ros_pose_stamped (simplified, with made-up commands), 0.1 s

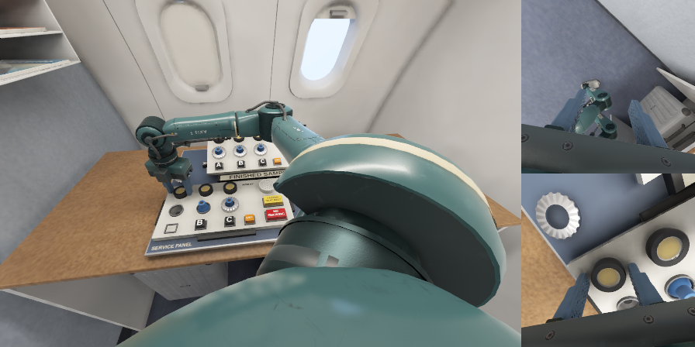R 506 -246 59, 0 0 -100, -91 -42 0, 55. L 239 438 196, 0 0 -100, 92 -40 0, 60. Base. Head -57 42. Camera 76 -70 475, 41 -62 -67, -83 -55 0
right_pose: {position: {x: 0.5061, y: -0.2462, z: 0.0594}, orientation: {x: 0.843, y: -0.538, z: 0.000, w: 0.000}}
right_gripper: {position: 0.0547}
left_pose: {position: {x: 0.2390, y: 0.4383, z: 0.1965}, orientation: {x: -0.837, y: -0.547, z: 0.000, w: 0.002}}
left_gripper: {position: 0.0598}
base: {forward: 0.0000, left: 0.0000, turn_left: 0.000}
head: {pan: -0.986, tilt: 0.730}

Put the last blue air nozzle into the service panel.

right_pose: {position: {x: 0.4988, y: -0.2570, z: 0.0804}, orientation: {x: 0.848, y: -0.530, z: 0.000, w: 0.000}}
left_pose: {position: {x: 0.2388, y: 0.4383, z: 0.1963}, orientation: {x: -0.837, y: -0.547, z: 0.000, w: 0.002}}
base: {forward: -0.0001, left: 0.0000, turn_left: 0.000}
